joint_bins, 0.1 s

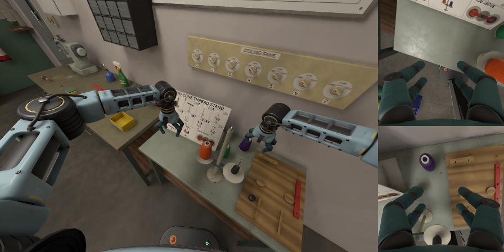R joints 88 56 -103 98 -106 74 -7, 522 -303 215, 16 -14 -98, -62 -79 1, 64, tips 19 -40 131, 19 40 131, -19 40 131, -19 -40 131. L joints 91 29 -100 80 -87 80 -50, 540 127 249, 0 0 -100, -18 -98 0, 59, tips 19 37 131, 19 -38 131, -19 -37 131, -19 37 131. Torso joints 760. Base. Camera 134 6 731, 68 5 -74, 8 -100 0

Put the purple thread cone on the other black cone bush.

121 117 127 108 123 117 120 146 128 128 128 128 128 128 128 128 128 128 128 128 128 128 128 127 128 128 127 133 128 128 128 128 128 128 128 128 128 128 128 128 128 128 128 128
